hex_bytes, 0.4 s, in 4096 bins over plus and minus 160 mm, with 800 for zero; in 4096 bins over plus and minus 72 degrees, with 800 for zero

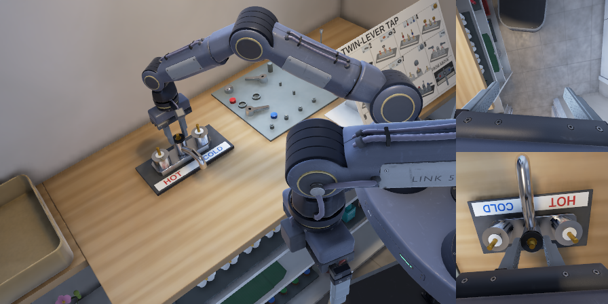R -274 874 947, 0 100 0, -81 0 -59, 37. L 47 592 339, 0 100 0, 35 0 -94, 110. Base. Camera 974, -10 71 70, 99 14 0

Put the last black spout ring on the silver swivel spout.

8017F98098007F38008708028057FF800800800000800800800
